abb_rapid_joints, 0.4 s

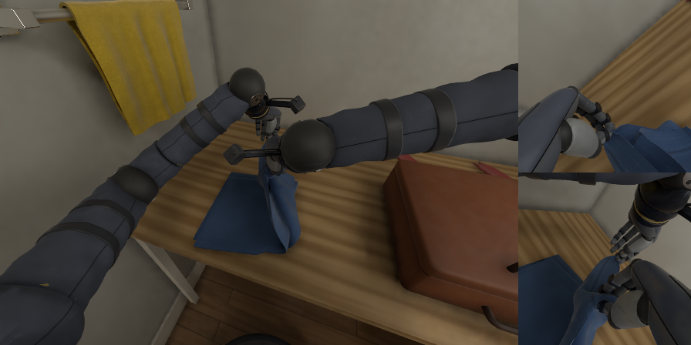R joints 120 22 -108 122 -118 69 -83, 487 8 968, 17 4 -98, 96 21 18, 0, tips 15 48 121, 22 58 127, 3 56 125, -12 49 122, -28 50 109. L joints 73 15 -51 89 43 -91 36, 629 22 967, 5 -2 -100, -95 30 -5, 0, tips 14 -47 121, 22 -54 126, 5 -55 125, -13 -49 122, -28 -51 110. Torso joints 580. Base. Head 6 43. Camera 133 8 1297, 73 7 -68, 10 -100 0
T_ROB_R: MoveAbsJ [120.3,22.3,-108.1,121.5,-118.4,69.4,-83.3], vmax, fine, tool0;
T_ROB_R: g_MoveTo 0.0;
T_ROB_R: Set_thumb [14.7,48.1,121.3];
T_ROB_R: Set_index [22.3,58.3,127.0];
T_ROB_R: Set_middle [2.6,55.6,125.1];
T_ROB_R: Set_ring [-12.3,48.9,121.9];
T_ROB_R: Set_little [-27.8,50.4,109.3];
T_ROB_L: MoveAbsJ [73.0,15.2,-51.3,88.5,43.1,-90.9,36.1], vmax, fine, tool0;
T_ROB_L: g_MoveTo 0.0;
T_ROB_L: Set_thumb [14.2,-46.8,121.1];
T_ROB_L: Set_index [21.8,-54.3,125.6];
T_ROB_L: Set_middle [5.2,-54.9,124.9];
T_ROB_L: Set_ring [-13.0,-49.0,122.0];
T_ROB_L: Set_little [-28.0,-50.8,109.6];
Set_torso [580.5];
Set_base [0.0,0.0,0.0];
Set_head [5.6,43.1];

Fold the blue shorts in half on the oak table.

T_ROB_R: MoveAbsJ [120.4,22.4,-108.0,121.6,-117.9,69.5,-83.3], vmax, fine, tool0;
T_ROB_R: Set_thumb [20.8,80.2,100.4];
T_ROB_R: Set_index [18.8,29.5,113.2];
T_ROB_R: Set_middle [4.4,43.7,118.8];
T_ROB_R: Set_ring [-12.3,49.4,121.9];
T_ROB_R: Set_little [-27.6,51.2,109.3];
T_ROB_L: MoveAbsJ [73.1,15.0,-51.4,88.3,42.9,-90.7,36.0], vmax, fine, tool0;
T_ROB_L: Set_thumb [21.1,-79.3,100.1];
T_ROB_L: Set_index [19.2,-30.6,113.3];
T_ROB_L: Set_middle [4.5,-44.0,119.5];
T_ROB_L: Set_ring [-13.0,-48.8,122.0];
T_ROB_L: Set_little [-27.8,-51.6,109.6];
Set_base [0.0,0.0,-0.1];
